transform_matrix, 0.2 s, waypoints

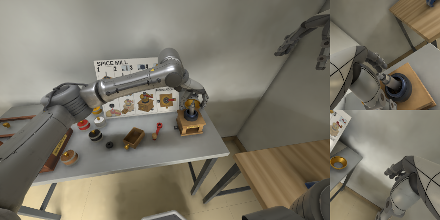R 442 -497 353, 0 0 -100, 100 0 0, 104, tips 9 -10 133, 25 112 135, 7 113 135, -11 113 131. L 522 -215 127, 1 0 -100, -2 100 0, 79, tips 11 -3 134, 25 -99 135, 7 -99 135, -11 -44 71. Base. Camera 136 -18 489, 72 -13 -68, -18 -98 0
right matrix: -0.002 1.000 -0.005 0.442 1.000 0.002 0.003 -0.497 0.003 -0.005 -1.000 0.353; gripper: 0.104; thumb: 0.009 -0.010 0.133; index: 0.025 0.112 0.135; middle: 0.007 0.113 0.135; ring: -0.011 0.113 0.131
left matrix: -1.000 -0.024 0.011 0.522 -0.024 1.000 0.001 -0.215 -0.011 0.001 -1.000 0.127; gripper: 0.079; thumb: 0.011 -0.003 0.134; index: 0.025 -0.099 0.135; middle: 0.007 -0.099 0.135; ring: -0.011 -0.044 0.071
base: 0.000 0.000 0.000

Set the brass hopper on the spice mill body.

right matrix: 0.000 1.000 -0.001 0.442 1.000 0.000 0.001 -0.497 0.001 -0.001 -1.000 0.353
left matrix: -0.996 -0.094 0.010 0.549 -0.094 0.996 0.003 -0.229 -0.010 0.002 -1.000 0.129; gripper: 0.097; thumb: 0.009 0.007 0.134; index: 0.025 -0.107 0.136; middle: 0.007 -0.110 0.135; ring: -0.011 -0.043 0.071
